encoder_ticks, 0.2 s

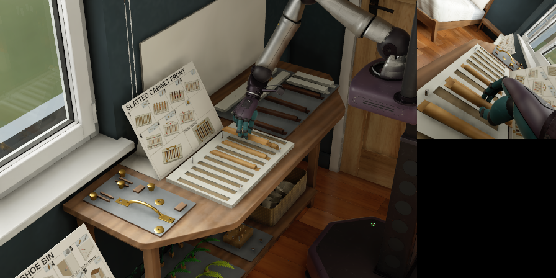R joints -6 67 14 91 -119 -29 45, 486 252 71, -1 3 -100, 0 100 3, 16, tips 16 33 124, 24 64 125, 6 64 124, -10 42 56, -22 42 51. Torso joints 796. Base. Camera -543 1997 1382, 48 -69 -55, -83 -56 -1
1980,2808,2207,3079,692,1713,2563,16,16,33,124,24,64,125,6,64,124,-10,42,56,-22,42,51,796,0,0,2048

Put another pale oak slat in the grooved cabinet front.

1894,2825,2226,3031,700,1755,2635,1,16,40,122,23,61,124,6,62,124,-11,43,56,-21,41,52,796,0,0,2048
